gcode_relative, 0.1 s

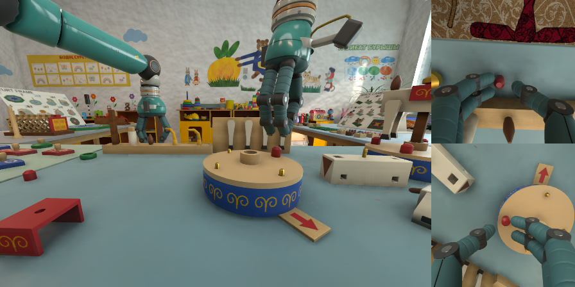R 453 -74 103, 0 0 -100, -76 65 0, 21, tips 0 -20 145, 12 18 146, -12 19 147. L 665 274 24, 0 0 -100, 8 -100 0, 23, tips 0 20 145, 12 -20 146, -12 -19 146. Base. Head 6 12. Camera 178 11 127, 97 11 -21, 11 -99 0

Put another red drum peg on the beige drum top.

T1 G91 G1 X-3.1 Y-18.2 Z5.8 A0.0 B0.0 C0.0 S21.7
T2 G91 G1 X0.3 Y-0.2 Z-2.0 A0.0 B0.0 C0.0 S16.7
T2 M100 (thumb) 0.0 -2.1 0.0
T2 M100 (index) 0.0 2.0 0.0
T2 M100 (middle) 0.0 2.1 0.0
